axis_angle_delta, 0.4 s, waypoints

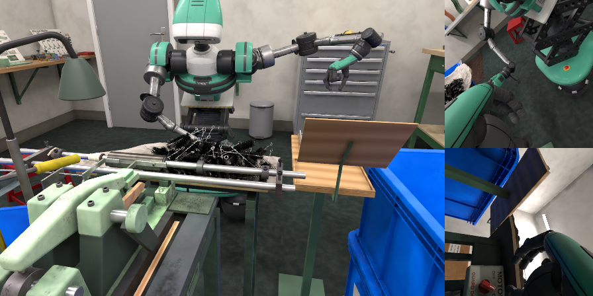R 576 151 600, 100 -9 0, 7 87 50, 31, tips 15 24 124, 24 70 125, 6 70 125, -10 40 66, -22 39 60. L 341 593 849, 1 0 -100, 8 100 0, 24, tips 15 -27 124, 23 -66 125, 7 -67 125, -10 -40 66, -21 -39 60. Base. Camera 1605 246 1092, -92 -10 -39, -10 99 -1

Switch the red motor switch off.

right position: 1.6 -0.1 0.1; gripper: 3.1; thumb: 0.0 0.0 0.0; index: 0.0 0.0 0.0; middle: 0.0 0.0 0.0; ring: 0.0 0.0 0.0; little: 0.0 0.0 0.0
left gripper: 2.5; thumb: 0.0 0.0 0.0; index: 0.0 0.0 0.0; middle: 0.0 0.0 0.0; ring: 0.0 0.0 0.0; little: 0.0 0.0 0.0
base: 0.0 0.0 0.0
